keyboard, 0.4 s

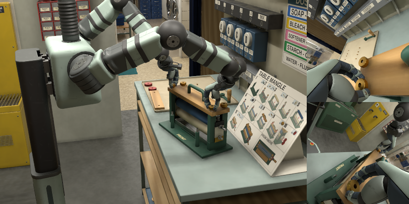R 205 544 1280, 0 100 1, -58 -1 82, 18, tips 13 24 104, 20 54 105, 6 55 105, -8 34 53. L 69 545 1545, 0 100 3, -43 3 -90, 19, tips 13 -23 104, 20 -54 105, 5 -56 105, -9 -34 53. Base. Camera 1605, -1 38 93, 100 3 0

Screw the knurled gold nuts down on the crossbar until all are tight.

R> e44 x15 thumb 0 1 0 index 0 -2 1 middle -1 -2 1 ring 0 0 -2 L> r1 e43 x16 thumb -1 -1 0 index 0 1 0 middle 0 2 0 ring 0 0 -2
